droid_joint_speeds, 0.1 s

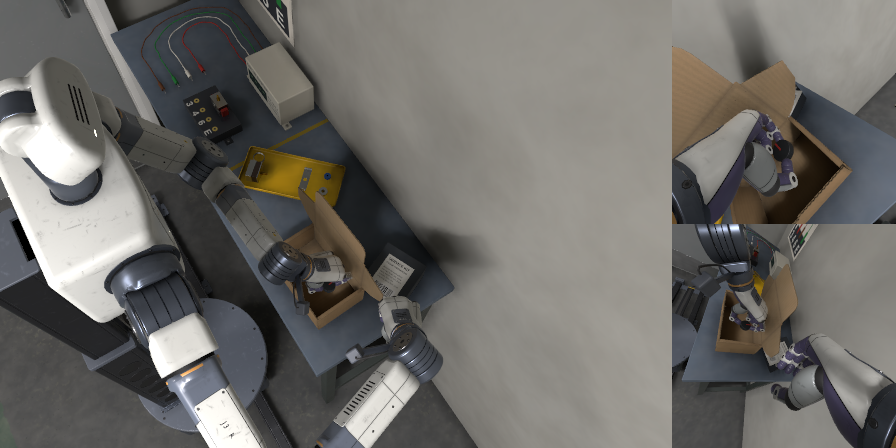R joints -10 74 6 109 102 -67 -53, 421 -383 1073, 0 0 -100, 46 89 0, 24, tips 15 27 124, 21 66 125, 5 66 125, -12 67 122, -27 69 109. L joints 36 -7 -84 86 1 -85 72, 394 -198 917, 0 0 -100, -97 25 0, 16, tips 17 -25 107, 17 -67 107, 6 -45 62, -10 -42 56, -22 -41 51. Torso joints 861. Base. Camera 147 -581 2230, 24 36 -90, 84 -54 2

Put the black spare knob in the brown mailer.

[-0.01, -0.01, 0.01, -0.02, 0.01, -0.01, -0.02, 0.75, 0.000, 0.000, 0.000, 0.000, 0.000, 0.000, 0.000, 0.000, 0.000, 0.000, 0.000, 0.000, 0.000, 0.000, 0.000, 0.05, -0.02, -0.09, -0.12, 0.04, 0.09, 0.09, 1.00, 0.000, 0.000, 0.000, 0.000, 0.000, 0.000, 0.000, 0.000, 0.000, 0.000, 0.000, 0.000, 0.000, 0.000, 0.000, 0.000, 0.000, 0.000, 0.00]
